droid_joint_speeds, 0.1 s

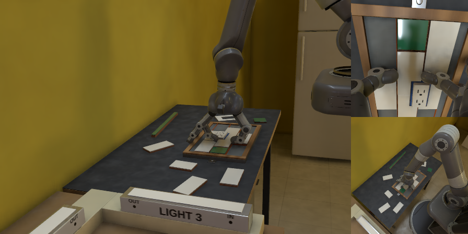R joints -1 31 12 134 -32 17 29, 435 81 24, 4 0 -100, 99 10 4, 39, tips 0 -32 158, 30 111 168, 0 31 160, -30 110 168. Torso joints 821. Base. Camera 50 1175 462, 44 -85 -29, -89 -45 -5

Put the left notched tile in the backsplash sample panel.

[0.00, 0.00, 0.00, 0.00, 0.00, 0.00, 0.00, 0.73, 0.000, -0.020, 0.000, 0.000, 0.000, 0.000, 0.000, 0.015, 0.000, 0.000, 0.000, 0.000, 0.000, 0.000, 0.000, 0.00]
